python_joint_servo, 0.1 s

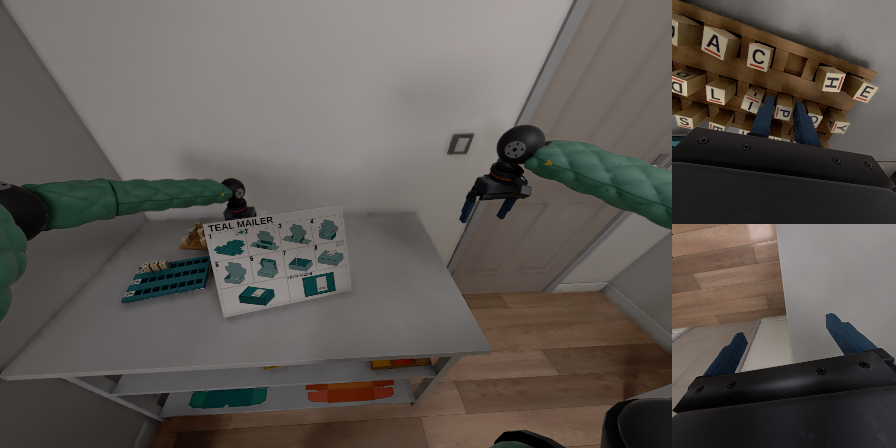R joints 59 82 -52 120 -90 98 -144, 601 -517 1082, 0 0 -100, 0 100 0, 110. L joints 91 35 -114 77 -84 67 32, 918 260 844, 0 1 -100, -14 -99 -1, 28. Torso joints 708. Base. Camera 148 -16 1478, 77 -11 -63, -15 -99 0
right.servo_j([1.027, 1.439, -0.906, 2.089, -1.573, 1.708, -2.515])
right.gripper.move(0.110)
left.servo_j([1.587, 0.619, -1.994, 1.341, -1.470, 1.164, 0.560])
left.gripper.move(0.028)
torso.move(0.708)
base.move(0.000, 0.000, 0.000)

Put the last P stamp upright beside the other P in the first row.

left.servo_j([1.586, 0.618, -1.995, 1.339, -1.470, 1.164, 0.559])
left.gripper.move(0.012)
